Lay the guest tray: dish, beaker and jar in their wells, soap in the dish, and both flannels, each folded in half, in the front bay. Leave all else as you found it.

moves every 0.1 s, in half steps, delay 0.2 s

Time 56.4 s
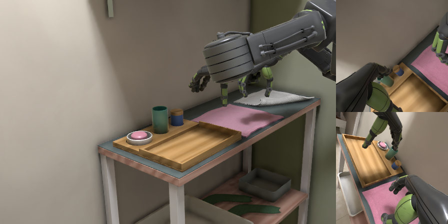C519 R572600585500600500401500516056t515511624i524582625m506582626r490540566l479540559e658590601 L532592563488598517557521421096t515512623i521394624m504394625r487393622l472396602e531542461

hold
Lm500502500
Li498500500m500519499r500511501l500502501
Li496500500m500544485r500542494l502524507
Li495500500m502556462r502564467l506554496
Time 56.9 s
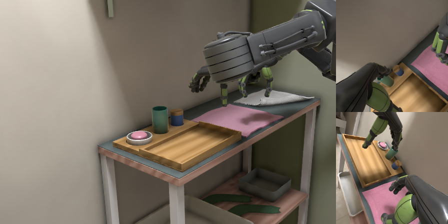C519 R572600584500600500401500516056t515511624i524582625m506582626r490540566l479540559e658590601 L531592563488598517557521421096t515512623i521394624m504395625r487393622l472396602e531542461

Lm502542456r503552448l507562468
Li498500500m502519468r502523454l504539454
Lr501504475l502512462
Lm500501493
Lm500500495r500500498
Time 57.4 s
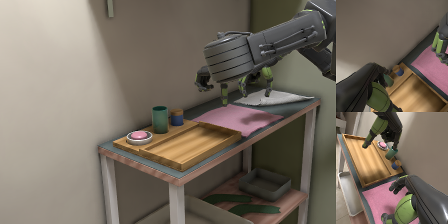C519 R572600584500600500401500516056t515511624i524582625m506582626r490540566l479540559e658590601 L531592563488598517557521421071t515512623i516396624m506456580r490459571l478462570e531542461

Rt500499500i500501500m500498499 Lr500500498l500500498
Rt500494501i498508501m499485493
Rt500486501i495514501m499468476 Lr500500499
Rt500481499i494519499m500465459
Rt500483498i494513498m501478458
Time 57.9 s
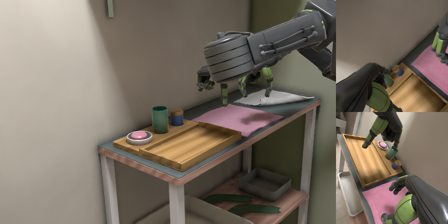C519 R572600584500600500401500516057t515508625i523587626m505573621r490540566l479540559e658590601 L531592563488598517557521421072t515512623i516395624m506456574r490460566l478461560e531542461

Rt500489498i496509498m501492473
Rm501499490
Rm500500497
Rt500501500i499498500
R505498510500504500500t500511501i499484501e503494510
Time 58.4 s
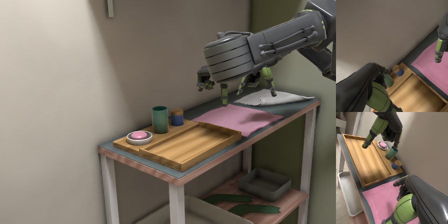C519 R572600584500600500401500516072t515488623i516605624m506544576r490540566l479540559e658590601 L531592563488598517557521421072t515512623i516395624m506456574r490460566l478461560e531542461

R507498524498508500500t500514501i500484501e509486526
R508498546494516502500t500515501i500486501e516488531
R512498569492526502500t500513500i500487500e524490533 Lt500499500i500501500
R515502585490532503500t500513500i500488500e528490529 L507496510500498498500t500488501i500511501
R515504593490534505500t500503500i500499500e529494522 L511496523498498496500
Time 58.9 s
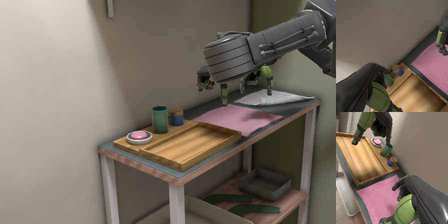C519 R573600594499600496404500528045t515505624i515586625m506544575r490540566l479540559e662588607 L531593563488598517557521421071t515512623i516395624m506456574r490460566l478461560e531542461

R515516595490536505500t500508500i500495500m500500499e533498518 L519500549497494490500t500485501i500515501
R515526597492536504500t500503500i500497500e533498518 L528504573497490482500t500487500i500514500
R515534595492534504500e533500512 L535518586495488480500t500486500i500514500
R515538589492534506500t500499500i500499500 L537538588495488480500t500488500i500511500
R514534571494528506500t501507499i501492499m500500499r500500499 L534554580497488482500t500493500i500506500r500500499l501500499
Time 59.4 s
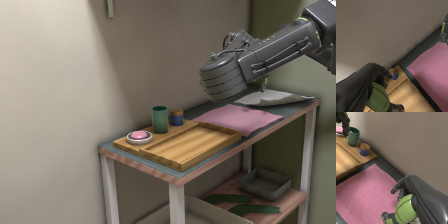C519 R576606619493599489418501557031t515514624i515577625m506544574r490540566l479540559e671587612 L537594577499599514565511425040t515491624i516417625m506456574r490460566l478461560e530560479

R511524550496520504500t500501500i500499500m500500501r500500501 L528562569497490484500i499503500r500499500l501500500
R507510526t500507499i500494499m500500499r500500499 L523554553499492488500t500502500
R504502508500504500500t499499500i499504500m500500501r500500501 L516538535499494490500t500494499i500509499m500500499r500500499l500500499
Rl500499501 L509522520t500501500i500501500m501500500r500501500l499500500
R502498498 Lt500492499i501507499m500500499r500500499l500500499
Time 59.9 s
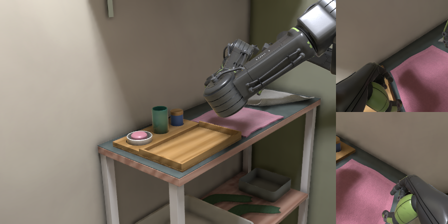C519 R578612631489598487428501569024t515519624i515573625m506544573r490540566l479540559e674588612 L544609594512599511572499430030t515485624i515424625m506457574r490459566l479461560e535574498

Lt500501501i500496501m500500501r500500501l500500501
hold
hold
Lt500501500
R502502500 L502502500
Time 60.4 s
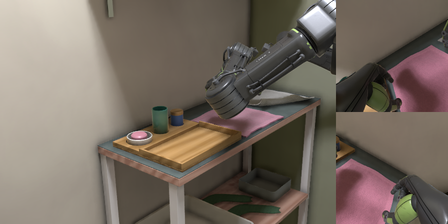C519 R578612631489598487428501569028t515517624i515577625m506544574r490540566l479539560e674588612 L544610595512599512572499430028t515483625i515424626m506457574r490460566l478461560e536575498

R502514502 L500514502
R504532504 L500532504
R504554508 L496552506
R507566512 L494566508e512516499
R507558510 L494558506502498500500
R504544506 L498542504
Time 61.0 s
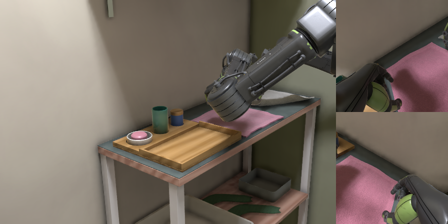C519 R579621632489598487428501569028t515517624i515577625m506544574r490540566l479539560e676591609 L543619596512599511572499430028t515483625i515424626m506457574r490460566l478461560e538578498

R502532502 L502530502
R502522498 L502522500
R502510498 L500512498
hold
Ri500500501
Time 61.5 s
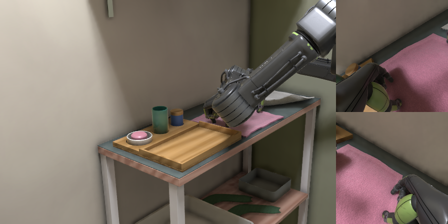C519 R579631633489598487428501569028t515517624i515577625m506544574r490540566l479539560e677592607 L542629598513598512572500431028t515483625i515424626m506457574r490460566l478461560e540580498

hold
Rt501500501
Ri501500500 L502502500
R502504500t500505501i500494500 Lt500494500i500506500
Rt500505500
R502504498t500506500
Rt500507499i500493499 L502504498t500494499i500507499
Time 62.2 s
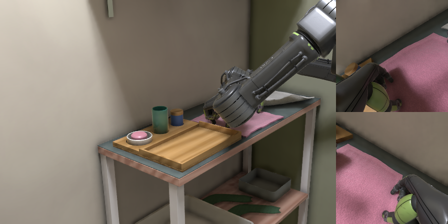C519 R579631633488598487428500569028t515517625i515576626m506544574r490540566l479539560e677592607 L542629598512598513572500431027t515483625i515424626m506457574r490460566l478461560e540581498

Rt500507499i500492499 Lt500494499i500508499
Rt500507499i500497499 Li500505499
Ri501498500 Lt500495500i500502500
hold
Rt500505500i501499500 Lt500495500
Rt500505500 Lt500494500
Rt500505500 Lt500494500
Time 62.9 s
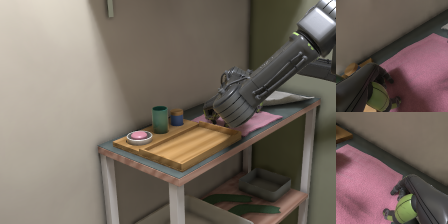C519 R579631633488598487428500569022t515522625i515574626m506544574r490540566l479539560e677592607 L542629598512598513572500431021t515478625i515427626m506457574r490460566l478461560e540581498

Rt500506500i500499500 Lt500493499
Rt500507500 Lt500492498i501509498m500500499r500500499l501500499
Rt500507498i501494499r500500499l500500499 Lt501484496i502517497m500500497r500500497l501500497
Rt501516496i502485497m500500497r500500497l500500498 Lt502478494i503523494
Rt502523493i503478495l501500497 Lt501481494m500500497r500500497l501500497
Rt501520494i502480495m500500497r500500497 Lt501485495i502513496m500500497r500500497l501500497
Rt501514495m500500497r500500497l501501497 Lm500500497r500500497
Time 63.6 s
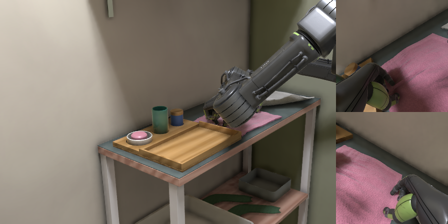C519 R579631633489598487428501569010t516531624i516568624m506544573r490540565l479539559e677592607 L543629598513598513572500431000t517464622i517442623m506457572r490460564l479461557e540581498

Rt500510497i500492498m500500497r500500497 Lt500490497m500500497r500500497l500500498
Ri501492498m500500497r500500497l501500498 Lt500489496i501511496m500500497r500500497l500500498
Rt500511496i501491497m500500497r500500497l500500498 Lt500488496i501512496m500500497l500500498
Rt501512496i502489496m500500497l500500498 Lm500500497r500499498l500499498
R502496500m500500497r500501497l500500498 L502498496t500488496i502513495m500500497
